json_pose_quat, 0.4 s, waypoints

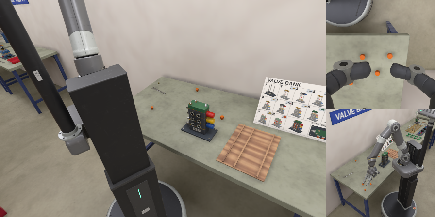R 436 -51 262, 0 0 -100, 93 37 0, 28, tips 0 -27 158, 30 125 157, 0 24 160, -30 119 162. Base. Camera -742 49 860, 75 -32 -59, -47 -87 -12
{"arm": {"position": [0.436, -0.051, 0.262], "rotation": [0.001, -0.563, -0.827, 0.001], "gripper": 0.028, "thumb": [0.000, -0.027, 0.158], "index": [0.030, 0.125, 0.157], "middle": [0.000, 0.024, 0.160], "ring": [-0.030, 0.119, 0.162]}, "base": [0.000, 0.000, 0.000]}

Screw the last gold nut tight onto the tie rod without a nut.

{"arm": {"position": [0.436, -0.053, 0.262], "rotation": [0.002, -0.563, -0.826, 0.000], "middle": [0.000, 0.025, 0.160], "ring": [-0.030, 0.124, 0.156]}, "base": [0.015, -0.001, -0.134]}
